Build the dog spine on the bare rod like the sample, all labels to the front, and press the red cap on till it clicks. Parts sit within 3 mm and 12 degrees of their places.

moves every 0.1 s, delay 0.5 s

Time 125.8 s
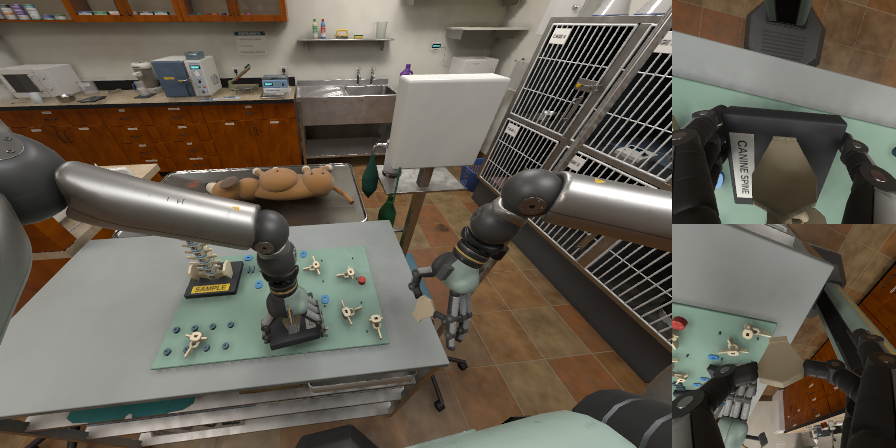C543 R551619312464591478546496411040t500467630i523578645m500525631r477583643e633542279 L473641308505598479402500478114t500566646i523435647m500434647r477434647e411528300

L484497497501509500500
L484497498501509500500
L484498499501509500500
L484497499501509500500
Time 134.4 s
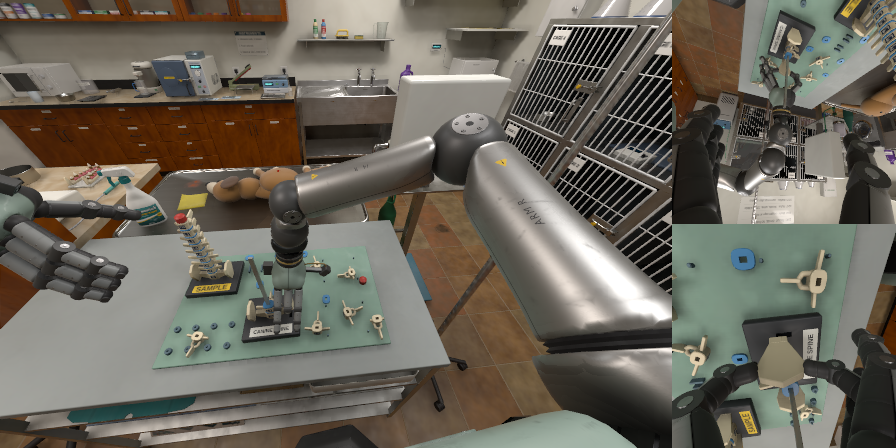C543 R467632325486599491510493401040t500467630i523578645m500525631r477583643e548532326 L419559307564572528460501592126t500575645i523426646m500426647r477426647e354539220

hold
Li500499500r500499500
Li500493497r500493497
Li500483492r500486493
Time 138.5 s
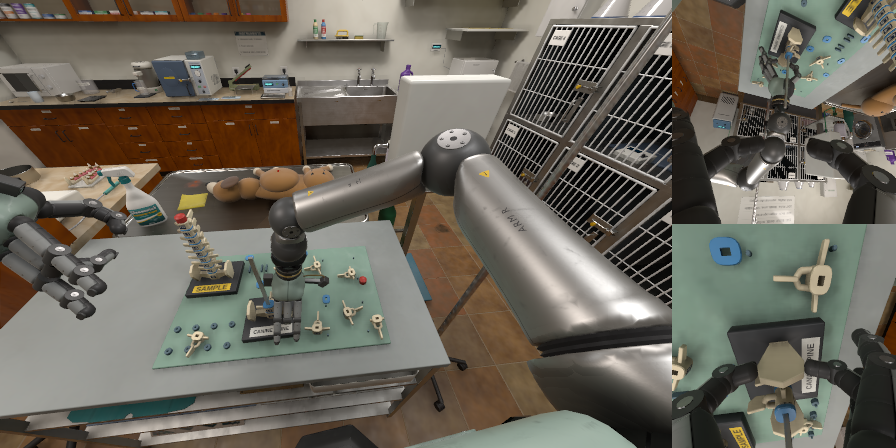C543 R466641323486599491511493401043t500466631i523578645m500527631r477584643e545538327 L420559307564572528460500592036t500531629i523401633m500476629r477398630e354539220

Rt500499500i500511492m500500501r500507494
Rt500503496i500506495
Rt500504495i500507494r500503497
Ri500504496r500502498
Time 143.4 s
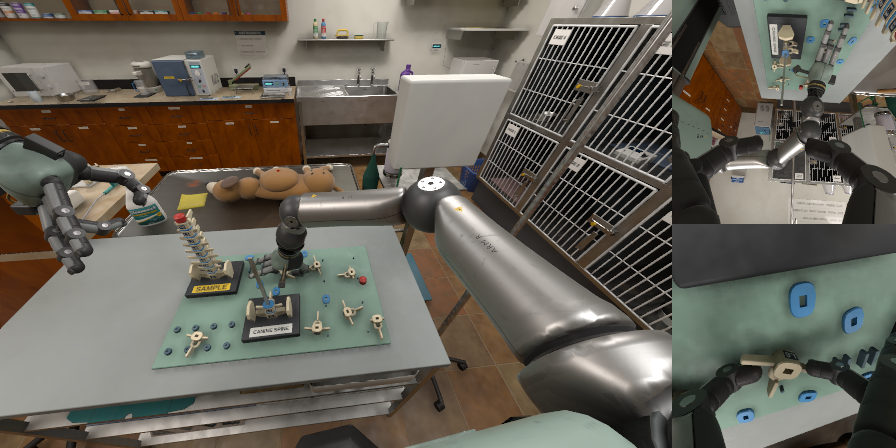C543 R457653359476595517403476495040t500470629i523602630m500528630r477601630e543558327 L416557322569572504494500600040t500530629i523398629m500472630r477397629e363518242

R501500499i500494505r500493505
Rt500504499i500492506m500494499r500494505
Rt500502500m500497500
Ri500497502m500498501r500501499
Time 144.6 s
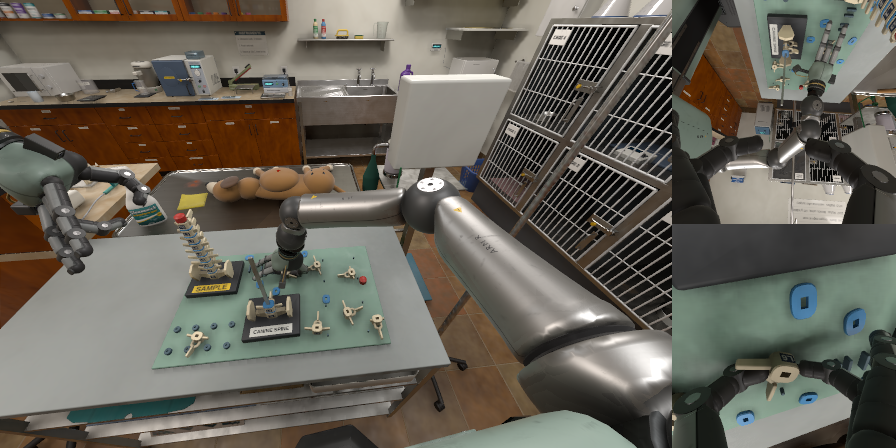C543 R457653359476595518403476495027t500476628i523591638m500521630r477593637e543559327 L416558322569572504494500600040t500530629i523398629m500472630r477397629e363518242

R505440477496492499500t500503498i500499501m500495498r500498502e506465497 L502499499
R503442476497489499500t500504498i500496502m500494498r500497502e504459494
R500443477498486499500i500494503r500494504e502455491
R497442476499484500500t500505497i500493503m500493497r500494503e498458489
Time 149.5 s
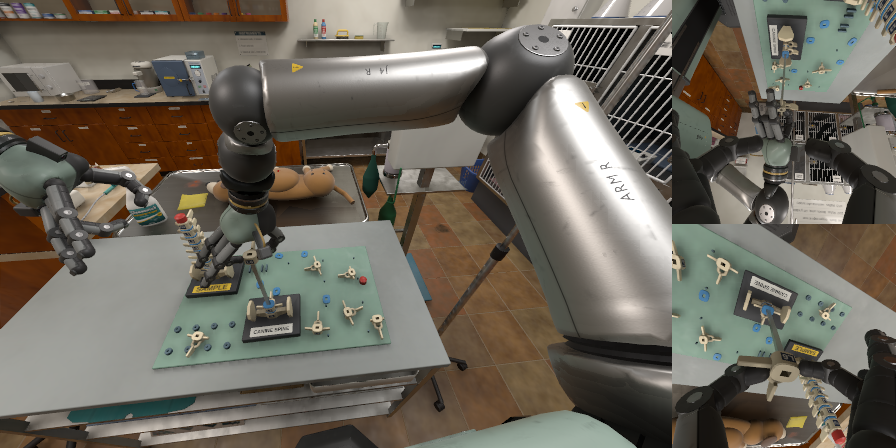C543 R454590323475597503420481444026t500477629i523588640m500521631r477588640e548511318 L416558322569572504494500600040t500530629i523398629m500472630r477397629e363518242

R502552500i500498501r500497502e489534509
R502545500i500497502e493533508
R502535500i500498501m500495498e497527506
R503519500t500501500i500499500m500498500r500501500e499515503
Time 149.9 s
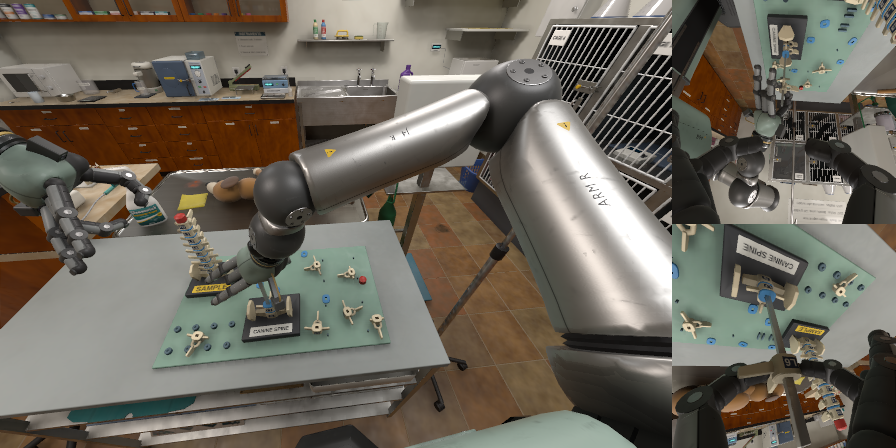C543 R454605324457584533419480445027t500477629i523590639m500523631r477590639e551519322 L416558323569572504494500600040t500530629i523398629m500472630r477397629e362518242

R502506500t500499500i500502499m500501500r500501499e499506501
Rr500501499e500501500
Rt500498500m500501500
Rt500498500m500501500
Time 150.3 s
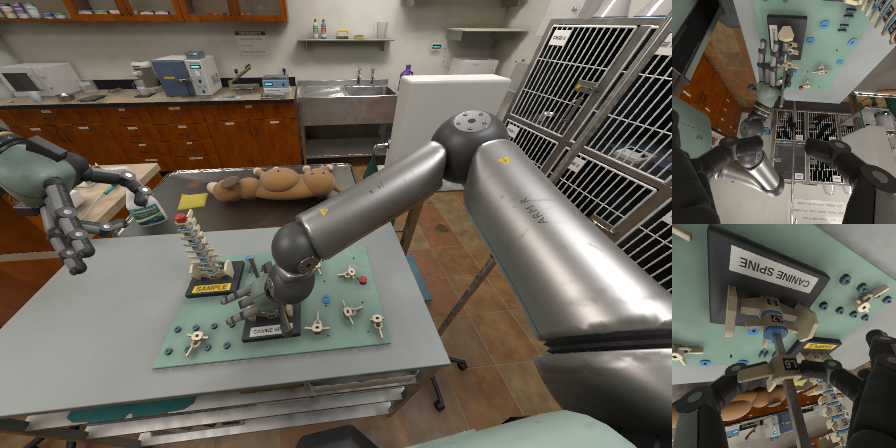C543 R454627323455581537419480445027t500477629i523588640m500522631r477587640e547533326 L416558323569572504494500600040t500530629i523398629m500472630r477397629e363518242

Rt500496500m500503500
Rt500493500i500504497m500506500r500505497
Rt500494500i500509494r500509494
Ri500510492m500503499r500510493
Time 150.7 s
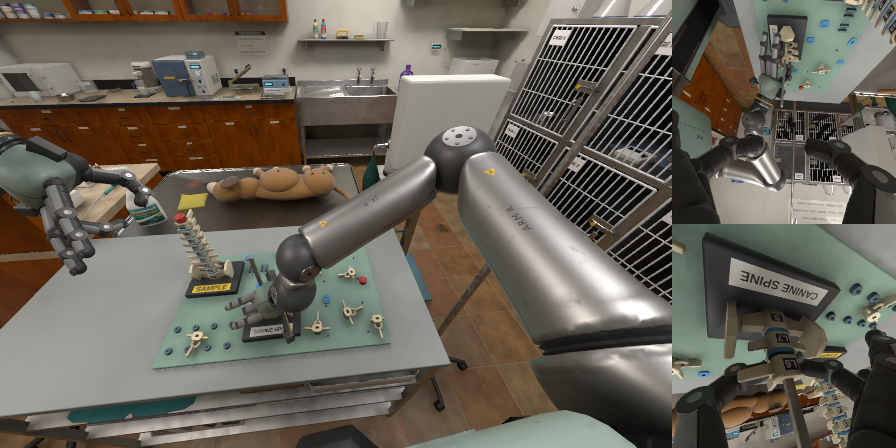C543 R454632324455581537419480445029t500477629i523589639m500524631r477588640e547537326 L416558322569572504494500600040t500530629i523398629m500472630r477397629e363518242

Ri500509493r500509493
Rr500507495
Ri500503498r500505496
hold
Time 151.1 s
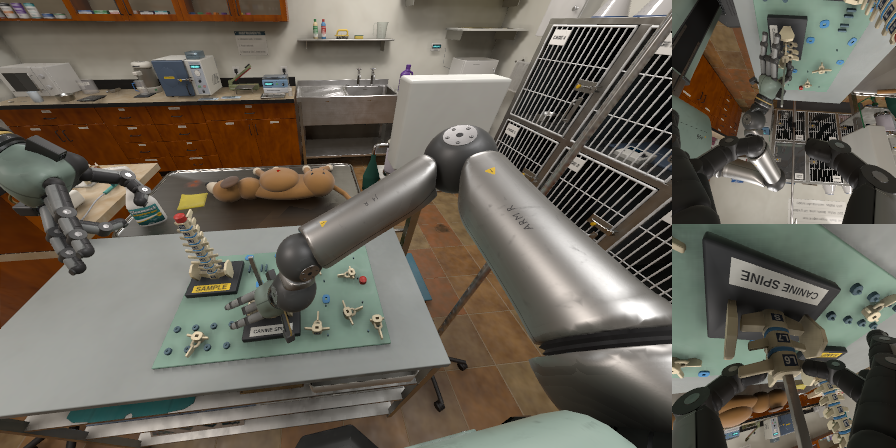C543 R454632324455581537419480445033t500475629i523589639m500525631r477588640e547536326 L416558322569572504494500600040t500530629i523398629m500472630r477397629e363518242

Ri500504496
hold
hold
R502485499500499500500 L512512501500510499500
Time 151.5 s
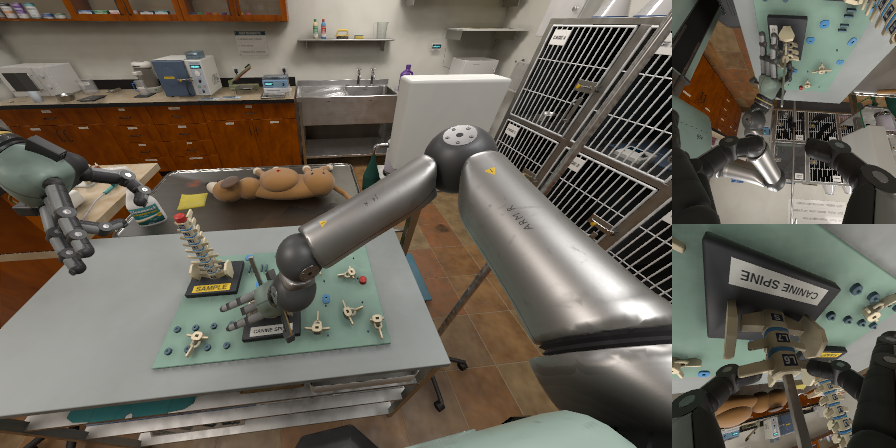C543 R454632324455581537419480445042t500470629i523598633m500529630r477600632e547536326 L416558322569572504494500600040t500530629i523398629m500472630r477397629e363518242

R503470497500497499500 L524526504500522500500
R511463489500487498500 L532539509500529503500
R520460481499475497500e544475495 L537547511501532506500t500497500m500502500
R527460477500465497500e556478492 L539551513503531510500
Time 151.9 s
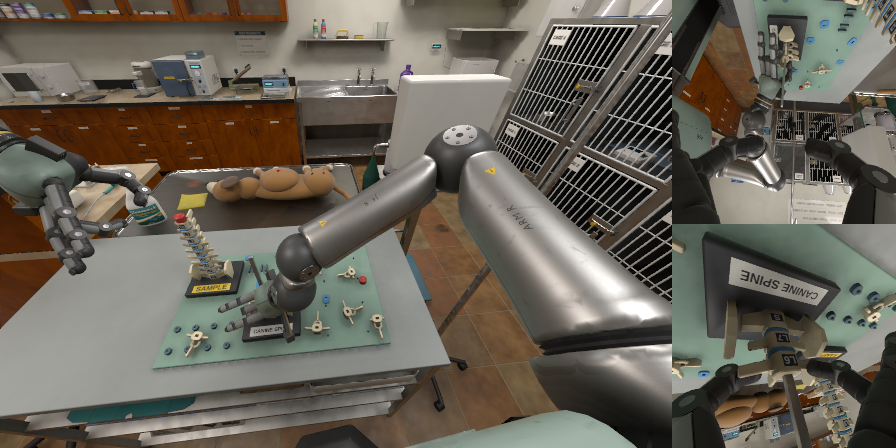C543 R454632324455581537419480445042t500469629i523601630m500529630r477602630e547536326 L416558322569572504494500600040t500530629i523398629m500472630r477397629e363518242

R529461475502459497500e560483489 L538552513506530512500t500495498i500501501m500506498r500503503
R528462480503457499500e557490486 L533552512508529512500t500499500i500499500m500502500r500500501
R526460487503456501500e553493484 L529553513509528512500t500498499i500500501m500504499r500502501e548509546
R525459493503456503500e544495483 L526554515510527511500t500501501m500499501r500499499e543519543
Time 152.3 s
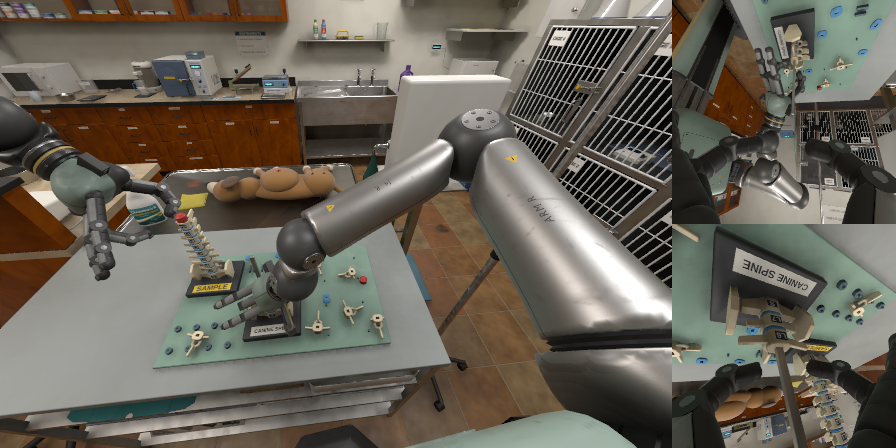C543 R456621322453582533424482437042t500469629i523602629m500529630r477602629e553530326 L424569324567573484522500597040t500530629i523398629m500472630r477397629e371513256

R523459498503457505500e532494485 L523556516511527509500i500501501e541523537
R521457504503456506500e517489487 L520558518511528507500r500496496e539527532
R519455508502456505500 L516558518511527505500r500497497e535533529
R513453515501458505500 L512557517510525503500e527538524
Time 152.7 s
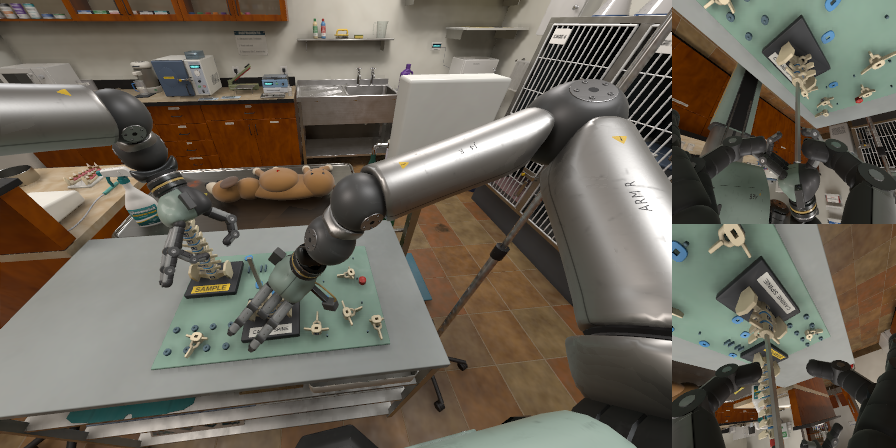C543 R466605312445584506470487406042t500469629i523602629m500529630r477602629e576521320 L438593329541584464565501576032t500526628i523398629m500476629r477398630e391509279

R507453520501460504500 L508556515509523502500r500496497e521539519
R503460520501468503500 L504546510507515502500e515533513
R500471515500478502500 L501531504504507501500r500497497e506524507
R499484507500489501500 L500515500r500499499e502517504
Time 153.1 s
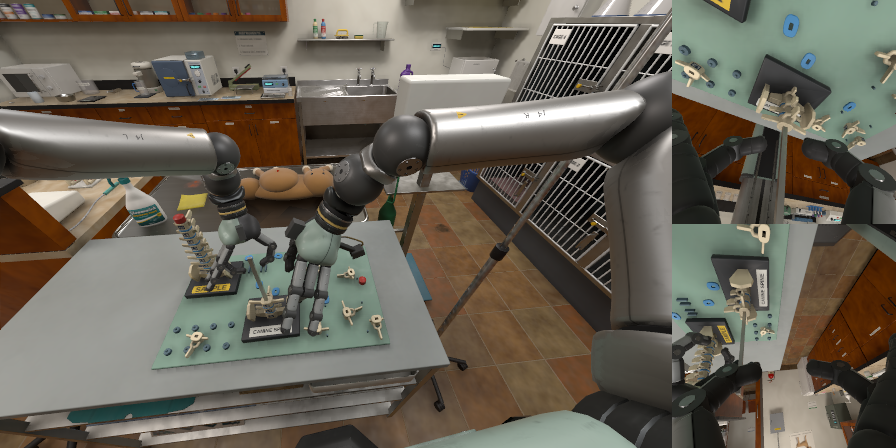C543 R477587311447581475534494406042t500469629i523602629m500529630r477602629e591518313 L448618337514593465590503543033t500527629i523398630m500476630r477399631e410518296

L500504499e502508502
R501500498500500500500
L501499499
hold
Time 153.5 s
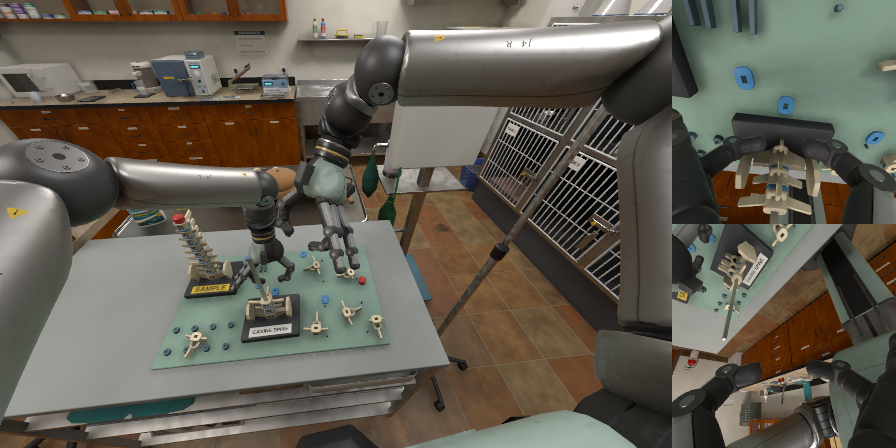C543 R482568318464579451580499440042t500469629i523602629m500529630r477602629e579504309 L453642343500597474599503512034t500527629i523398630m500475630r477398630e420533304

hold
L498499499
R498500498 L497499499
R498500498
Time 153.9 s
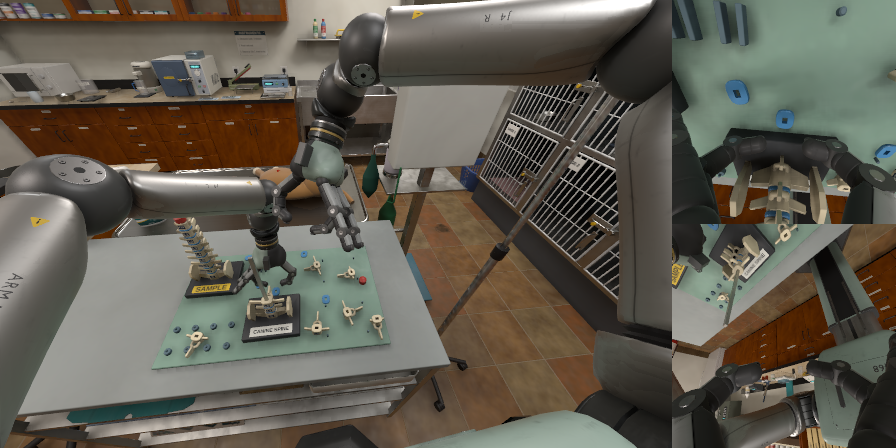C543 R482565320468579447585500448042t500469629i523602629m500529630r477602629e574500308 L453646344499597475600503509034t500527629i523398630m500475630r477397628e420537305

hold
hold
L500501498
L501509497
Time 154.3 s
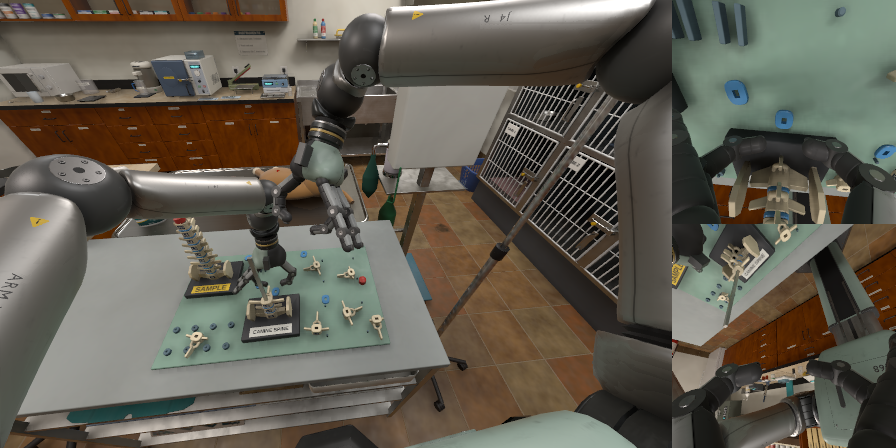C543 R482565320468579447585500448042t500469629i523602629m500529630r477602629e574500308 L453646344499597475599503510034t500527629i523398630m500475630r477397629e420537305

L502516497500501500500
L502519498
L501516499t500498500m500501500e501520503
L500510498t500495500m500505500
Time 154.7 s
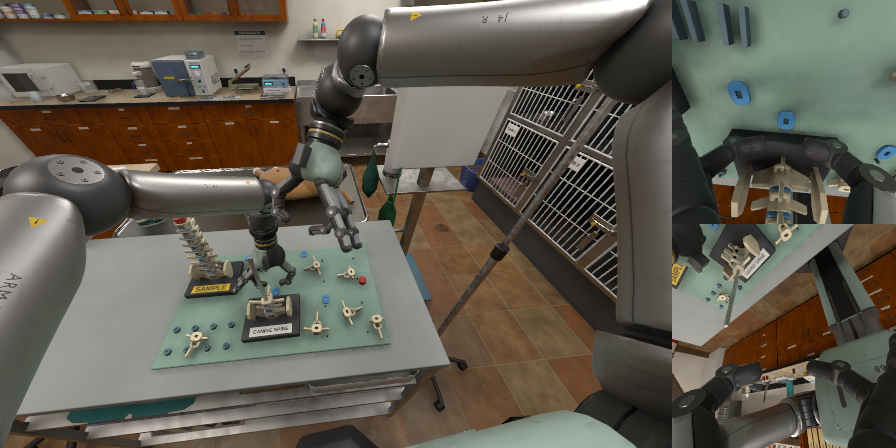C543 R482565320468579447585500448042t500469629i523602629m500529630r477602629e574500308 L452646344499597475599503510034t500527629i523398630m500475630r477397629e420537305

hold
Lt500496500m500505500
Lt500497500m500505500
L500499499t500497500m500505500
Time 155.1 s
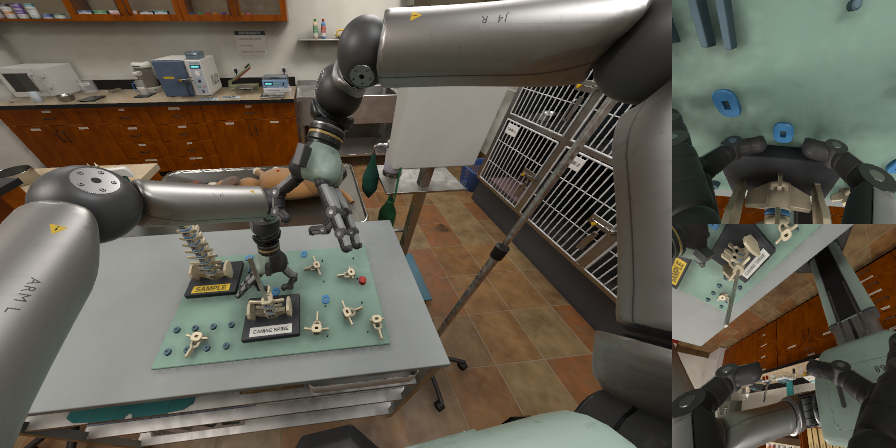C543 R482565320468579447585500448042t500469629i523602629m500529630r477602629e574500308 L453653344499597475600503509034t500527629i523398630m500475630r477397629e421541306

Lm500505501
Lt500496499m500505500
Lt500496500m500505500
Lt500500499m500501499
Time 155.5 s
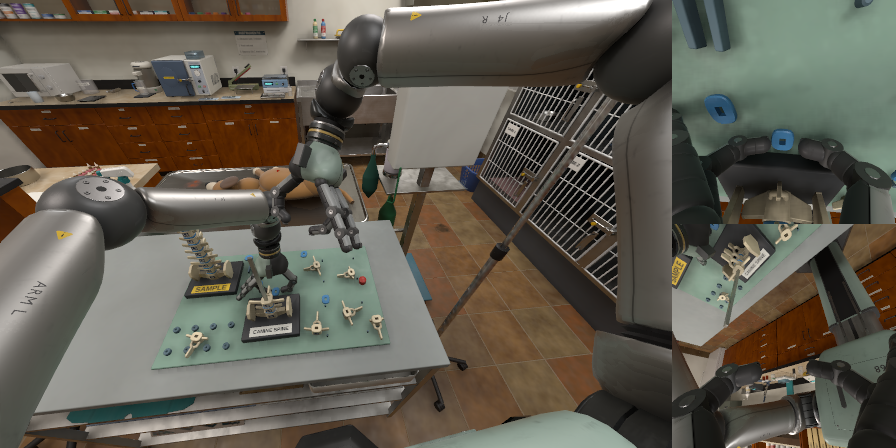C543 R482565320468579447585500448042t500469629i523602629m500529630r477602629e574500308 L453655344499597475600503509025t500523629i523398630m500480630r477397629e420545306

Lt500499499i500501500m500504498r500503502
Lt500498498i500504503m500506497r500506505
Li500506505m500505498r500506505
Lt500497499i500506505m500506498r500506505
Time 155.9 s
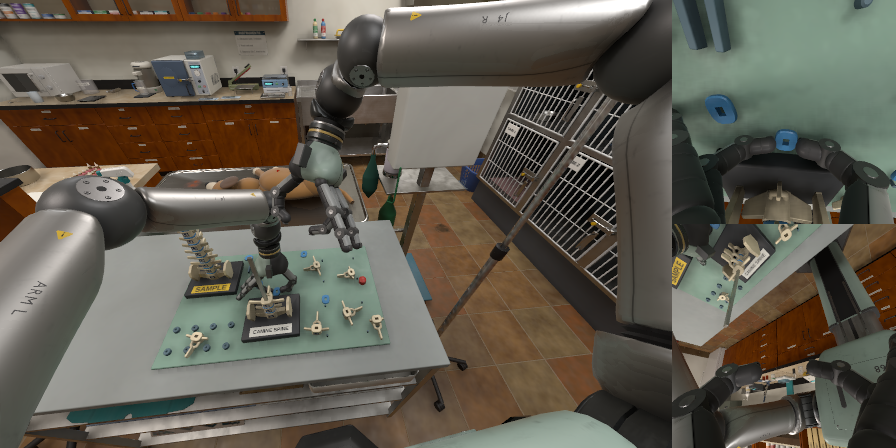C543 R482565320468579447585500448042t500469629i523602629m500529630r477602629e574500308 L453654344499597475600503509017t500520629i523398630m500485631r477397629e420545306

Li500506505r500506505
Li500506505r500506505
Lt500496498r500507504
L501499499i500506505r500506504
R501499501 L501489499
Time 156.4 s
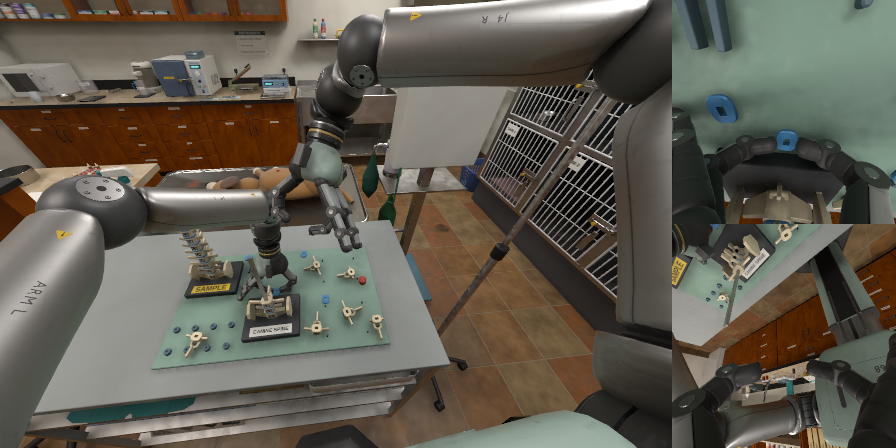C543 R482565320468579447585500448042t500469629i523602629m500529630r477602629e574500308 L453654344499597475600504509017t500520629i523401633m500486630r477401632e420545306

R501499503 L501477498500499499500r500506503
R501499502 L500462496501493499500
L499451494501486500500
L497444492501477500500r500502501e476471486
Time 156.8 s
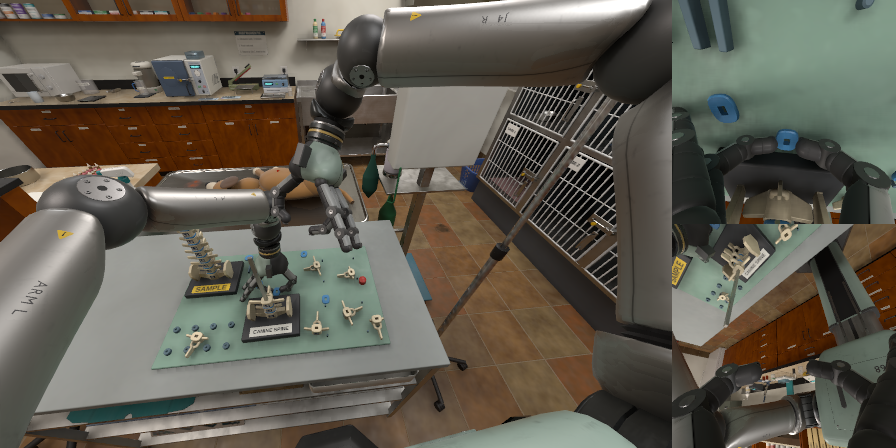C543 R482565320468579447585500448042t500469629i523602629m500529630r477602629e574500308 L453654344498597475600504509016t500520629i523402634m500486631r477408638e421544306

L495440490501470500500e473466481
L490438490500466500500e473462476
L487440490499466500500e475465474
L487440490499465500500e476467471
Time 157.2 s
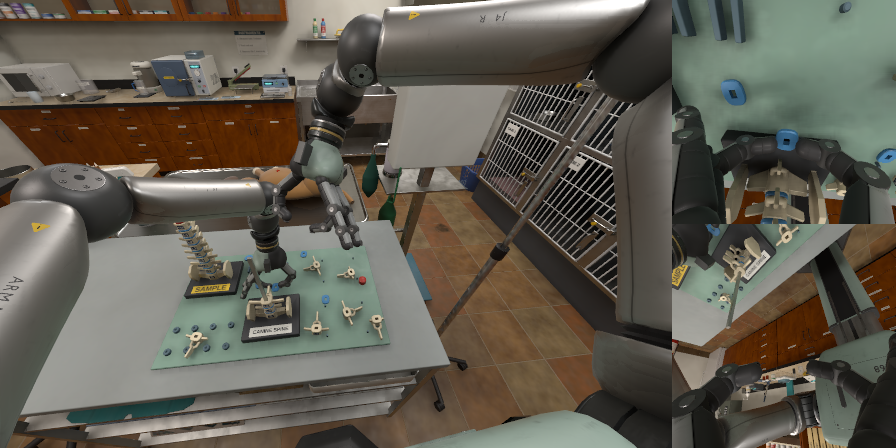C543 R482565321468579447585500448042t500469629i523602629m500529630r477602629e573500308 L453645343500597476599503513016t500520629i523410639m500486631r477415642e417538304

L489442488499464499500e477469468
L498443481499460499500e475475466
L508447474499458500500e476479465
L517459470499461500500e481485470
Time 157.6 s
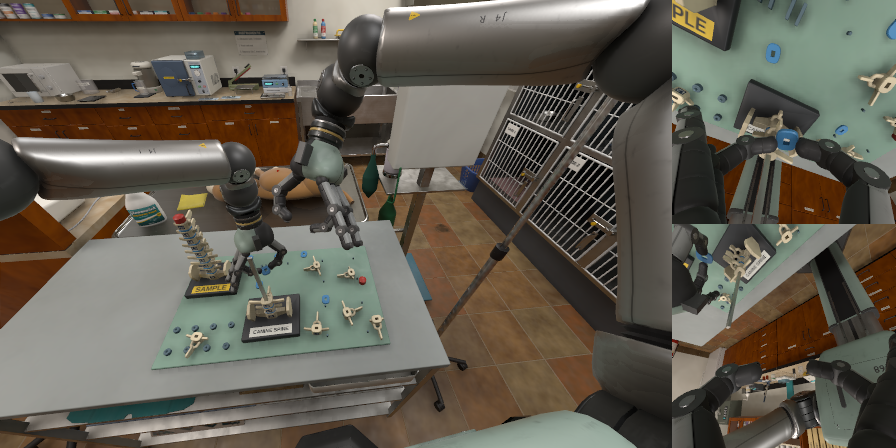C543 R482565321468579447585500448042t500469629i523602629m500529630r477602629e573500308 L451620340509598480585503552016t500520629i523410639m500486631r477417643e404523296

L522471470499465499500e485493478
L518489478499475499500
R501500500 L511504488499486500500
L505507495499494500500
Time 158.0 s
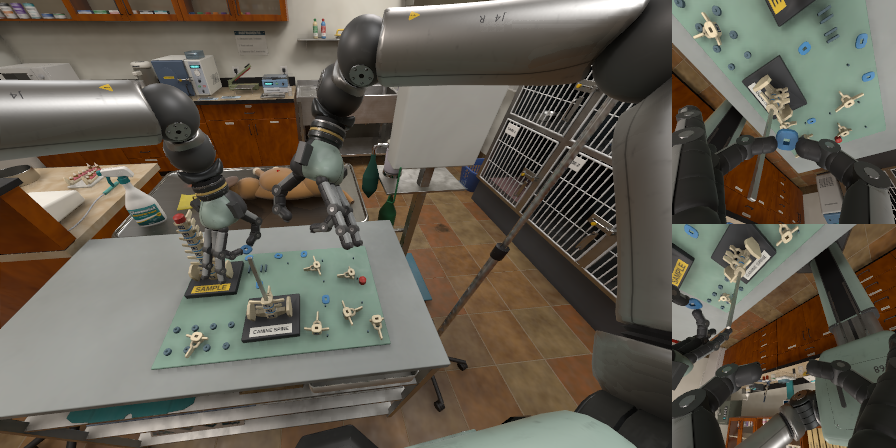C543 R482565321468579447585500448042t500469629i523602629m500529630r477602629e573500308 L447594335520597488543502590016t500520629i523410639m500486631r477417643e392510280

hold
hold
hold
hold
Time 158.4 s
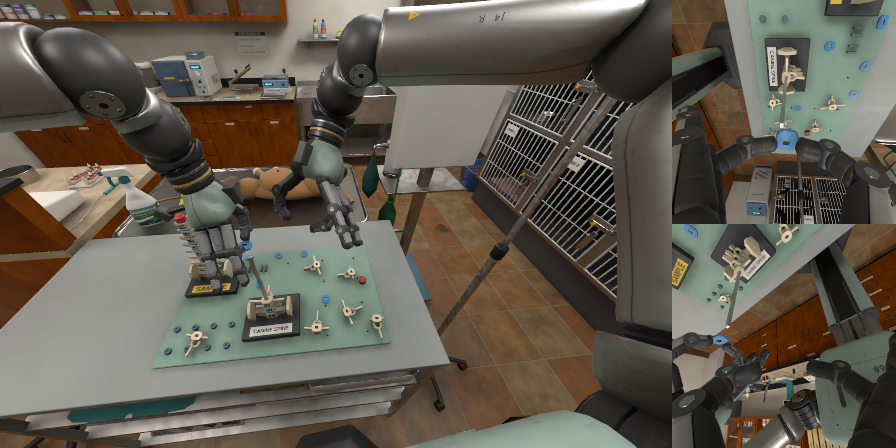C543 R482565321468579447585500448042t500469629i523602629m500529630r477602629e573500309 L455581324524597499495503600016t500520629i523410639m500486631r477417643e384506271

hold
L501500500
R502499499 L502500500
hold
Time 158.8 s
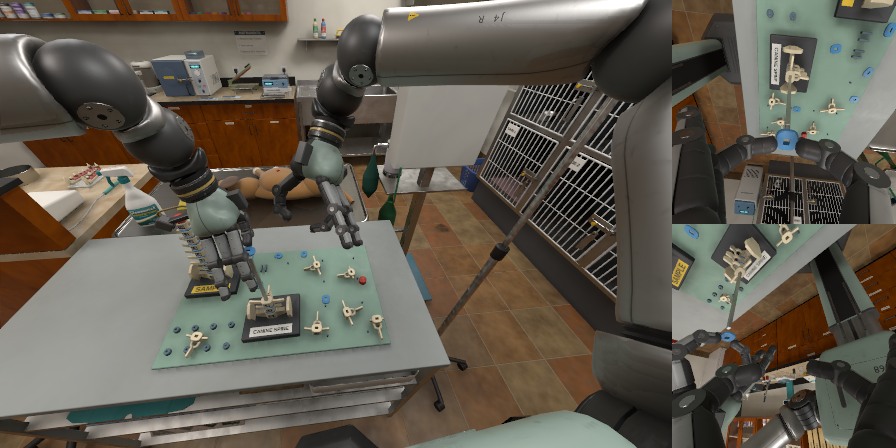C543 R482565321468579447585500448042t500469629i523602629m500529630r477602629e573500308 L456583323525597499489504599016t500520629i523410639m500486631r477417643e384507270

hold
hold
hold
L499502498500498500500
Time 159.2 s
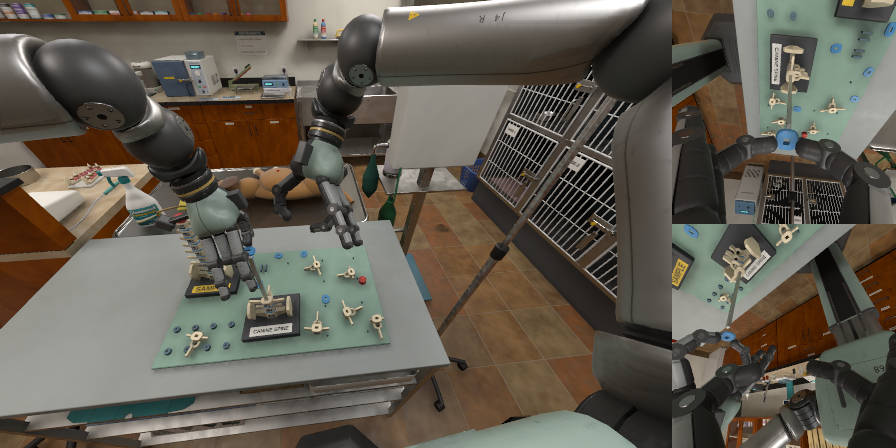C543 R482565321468579447585500448042t500469629i523602629m500529630r477602629e573500308 L456583323525597499490503599016t500520629i523410639m500486631r477417643e384507271

L497506499500497500500
L498507499
L500507498
L501508498
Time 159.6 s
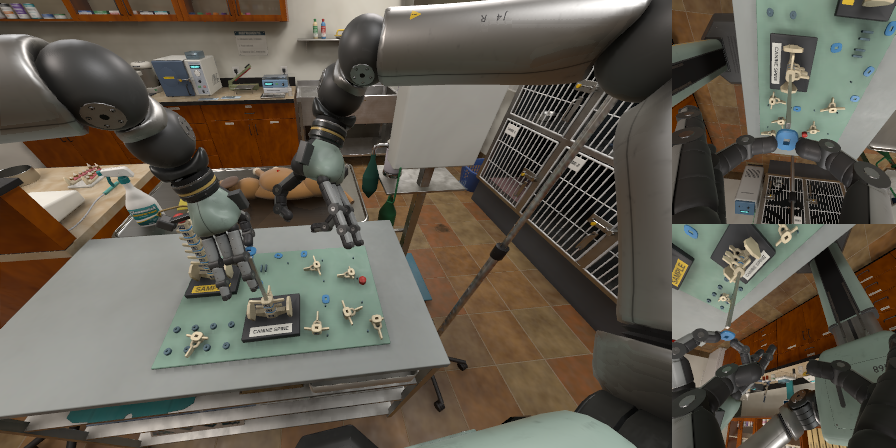C543 R482565321468579447585500448042t500469629i523602629m500529630r477602629e574500308 L456583323525597499490504599016t500520629i523410639m500486631r477417643e384507271

L501507499
L500504499
hold
Lt500497499m500505497
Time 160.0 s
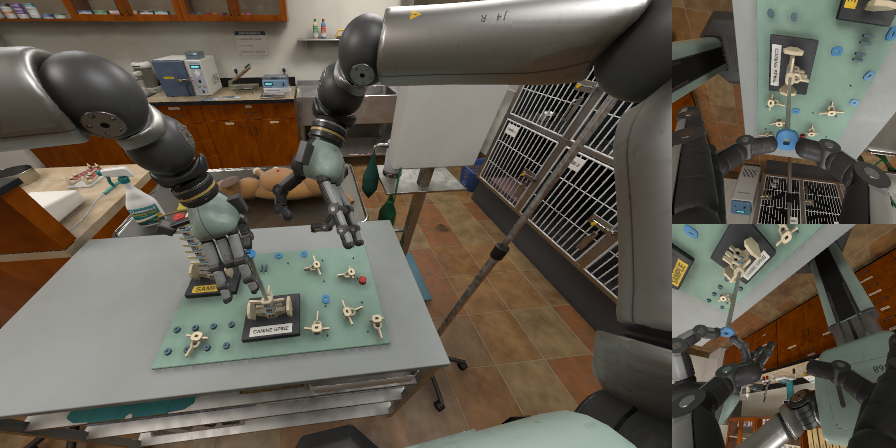C543 R482565321468579447585500448042t500469629i523602629m500529630r477602629e574500308 L456585323525597500487504599016t500520629i523410639m500486631r477417643e383508271

Lt500498499i500498498r500499499
L501502499500500499500i500497497m500504498r500496498
L501512499500499494500i500495497r500494497
L500523499502499488500r500494497
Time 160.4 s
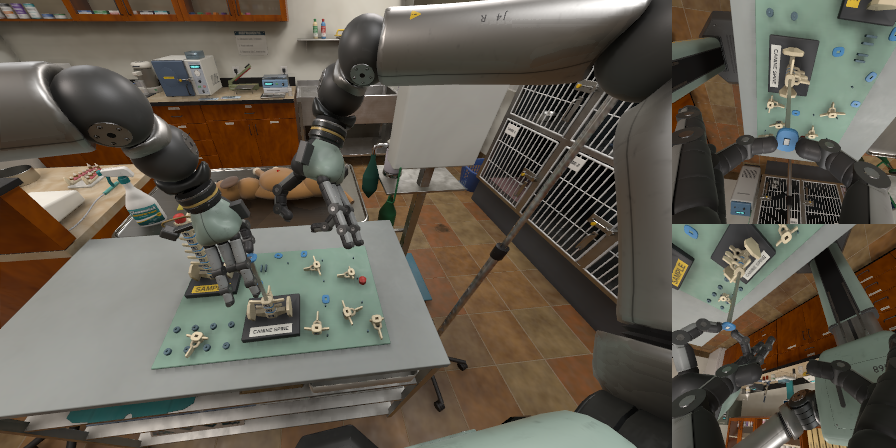C543 R482565321468579447585500448042t500469629i523602629m500529630r477602629e573500308 L455588323525597500487504599016t500520629i523410639m500486631r477417643e382510272

L499532499503499482500i500494495
L500537499503500481500e469543484
L500541499502500487500i500501500r500498499e481534492
L501544499501500494500i500504502e491526501
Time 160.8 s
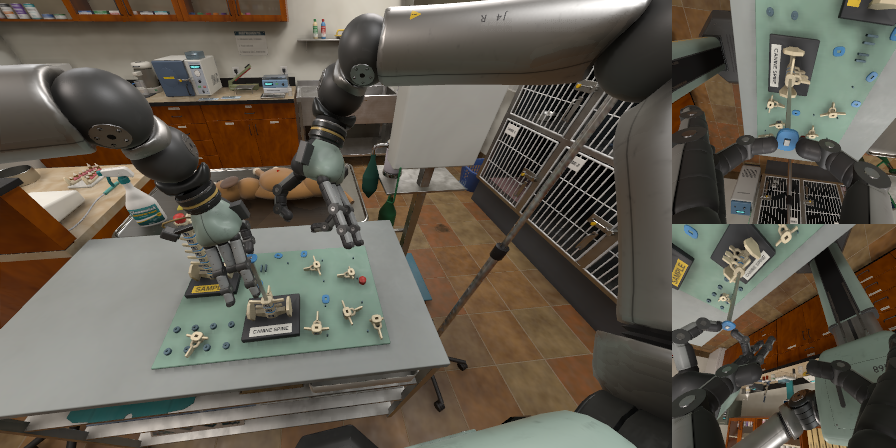C543 R482565321468579447585500448042t500469629i523602629m500529630r477602629e573500308 L456589323526597500487504599016t500521629i523411640m500486631r477415642e382510272

R503500499 L502544499501500498500e497522506
L502543499i500503502m500504497e501521509
L502534499i500502502
L501525499i500501501m500503498
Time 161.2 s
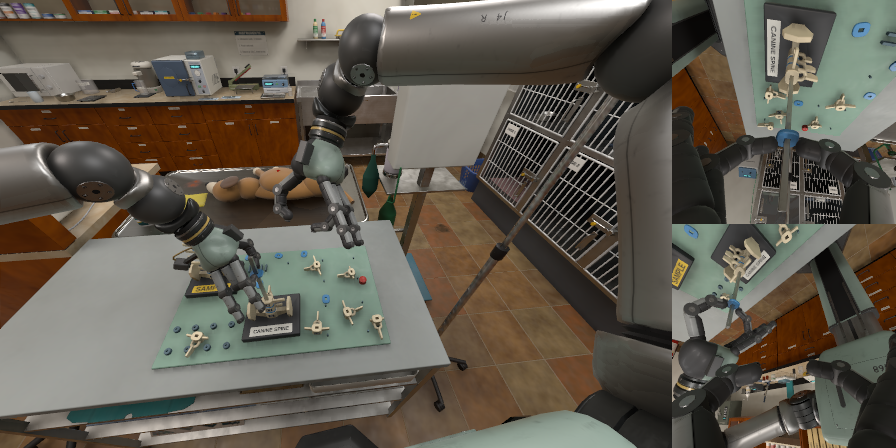C543 R483565321468579447585500448042t500469629i523602629m500529630r477602629e574500308 L456604323549587503487504599016t500521629i523406636m500486631r477411639e370526267

L501513499t500499500m500501500
L501503499t500501500i500499499m500500501
Lm500499500
Lt500502500
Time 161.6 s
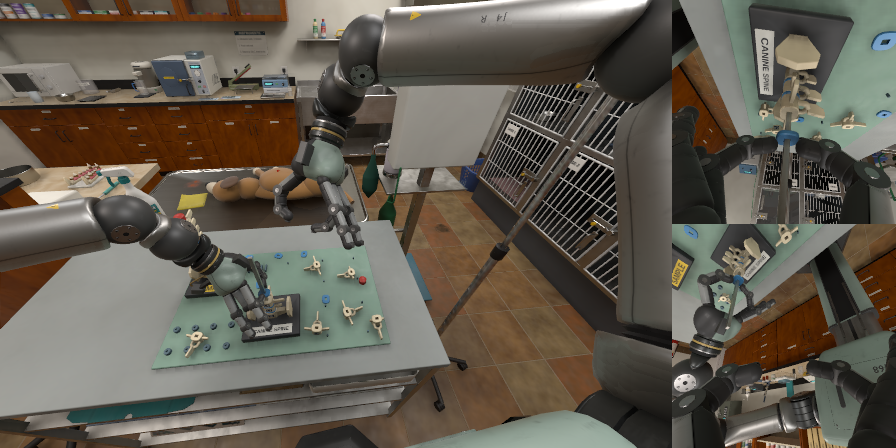C543 R483565321468579447585500448042t500469629i523602629m500529630r477602629e574500308 L456623323552586503487504599016t500521629i523410638m500486630r477409639e368536268

Lt500502500m500498500
Lt500503500i500497498m500494500r500497498
Lt500506500i500493495m500491500r500493494
Lt500506500i500491494m500491500r500491493
